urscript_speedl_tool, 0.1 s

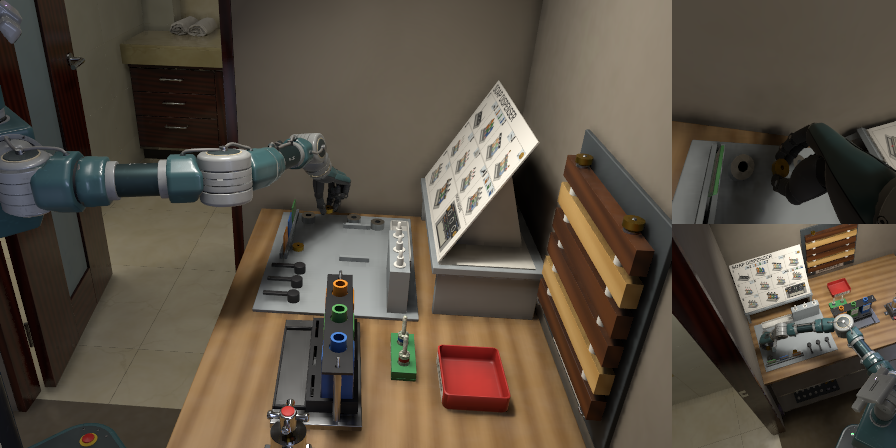R -5 694 1388, 1 100 0, 57 -1 82, 19, tips 15 30 124, 24 63 125, 6 64 125, -10 41 58, -21 40 53. Base. Camera 750, 1 47 88, 100 -2 0

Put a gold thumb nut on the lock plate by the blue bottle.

speedl(in_tool([-0.073, -0.256, -0.052, -0.03, 0.00, 0.23]), a=5)
rq_move(244)
set_thumb([0.000, 0.000, 0.000])
set_index([0.000, 0.000, 0.000])
set_middle([0.000, 0.000, 0.000])
set_ring([0.001, 0.008, -0.009])
set_little([0.000, 0.000, 0.000])
set_base([0.000, 0.000, 0.00])
